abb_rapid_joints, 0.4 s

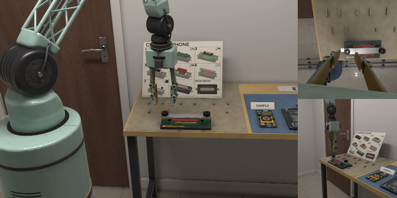R joints 37 40 129 -1 11 153, 501 -358 123, 1 -1 -100, -17 -99 1, 65. Torso joints 221. Base. Camera -931 -530 801, 89 15 -42, 14 -99 -6
MoveAbsJ [37.2,40.2,128.6,-0.5,10.7,152.9], vmax, fine, tool0;
g_MoveTo 65.2;
Set_torso [220.6];
Set_base [0.0,0.0,0.0];

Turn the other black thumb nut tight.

MoveAbsJ [37.2,38.1,128.4,-0.4,13.2,152.8], vmax, fine, tool0;
g_MoveTo 70.0;
Set_base [0.0,-0.1,0.0];
